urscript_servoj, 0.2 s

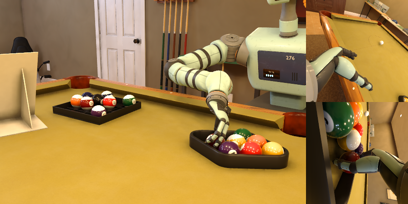R joints 86 40 -66 95 45 -65 34, 670 -6 40, 60 -20 -78, 49 86 15, 38, tips 64 15 92, 18 75 106, 3 56 105. L joints -38 43 112 141 135 -104 139, 244 473 272, 80 -38 -47, -22 -91 35, 81, tips 13 10 103, 18 -89 104, 3 -89 105. Torso joints 111. Base. Camera 1389 412 379, -73 -63 -27, -66 75 0
servoj([1.5039, 0.6922, -1.1443, 1.6604, 0.7865, -1.1292, 0.5916]) # right
rq_move(136) # right
set_thumb([0.064, 0.015, 0.092]) # right
set_index([0.018, 0.075, 0.106]) # right
set_middle([0.003, 0.056, 0.105]) # right
servoj([-0.6719, 0.7507, 1.9481, 2.4616, 2.3494, -1.8098, 2.4285]) # left
rq_move(0) # left
set_thumb([0.013, 0.010, 0.103]) # left
set_index([0.018, -0.089, 0.104]) # left
set_middle([0.003, -0.089, 0.105]) # left
set_torso([0.111])
set_base([0.000, 0.000, 0.0000])

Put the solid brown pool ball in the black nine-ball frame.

servoj([1.5039, 0.6919, -1.1446, 1.6586, 0.7870, -1.1278, 0.5907]) # right
rq_move(150) # right
set_thumb([0.068, 0.018, 0.089]) # right
set_index([0.018, 0.073, 0.106]) # right
set_middle([0.003, 0.055, 0.106]) # right
